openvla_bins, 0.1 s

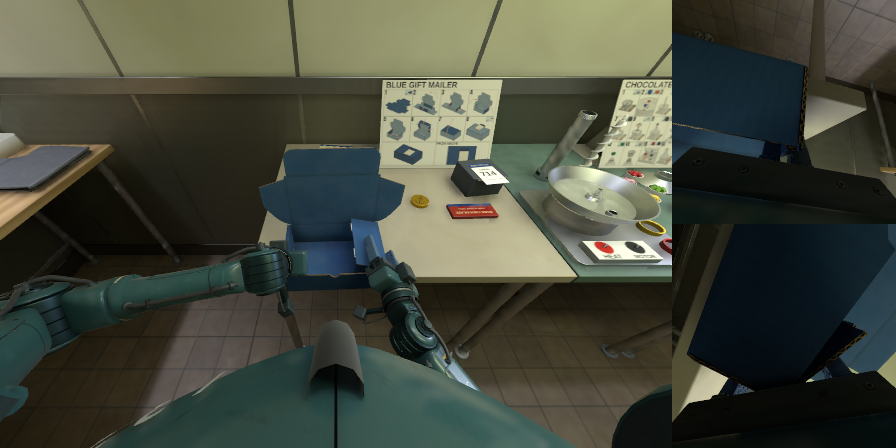R 104 59 569, -13 -64 76, -69 -49 -53, 72. L -117 83 583, -2 5 100, -100 3 -3, 9. Base. Head 0 46. Camera 515, 0 -70 -72

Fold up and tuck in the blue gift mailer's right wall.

127 129 129 121 133 121 157 128 128 128 128 128 128 2 128 128 128 128 128
